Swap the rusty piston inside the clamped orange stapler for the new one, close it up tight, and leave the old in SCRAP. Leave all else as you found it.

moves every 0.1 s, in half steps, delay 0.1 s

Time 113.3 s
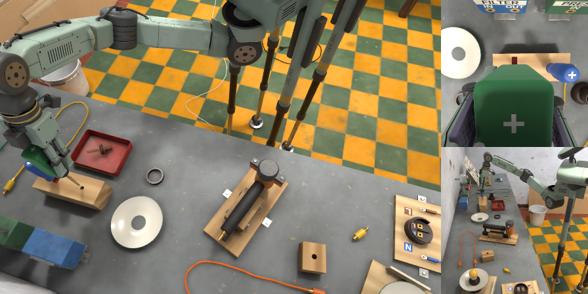C563 R402647320494597477404500529042e431628411

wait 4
R501496498
hold
hold
hold
R501504503497498501500
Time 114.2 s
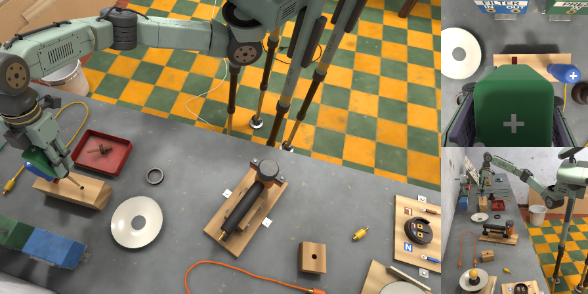C563 R402646320494597477404500529042e431628410

R500510504
R500516504498498499500
R502520501
R501530498
R500538500
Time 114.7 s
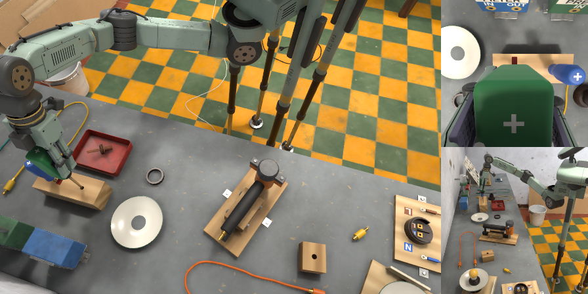C563 R402651320494597476404501527042e430632413

R500548500
R499552502e492528516
R502548501e494522513
R502536501
R500518500
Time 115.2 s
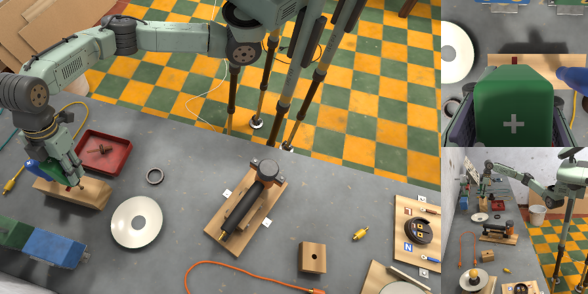C563 R402664320494597476404501527042e428639416

R499506502
hold
hold
R502498501500500500523
hold
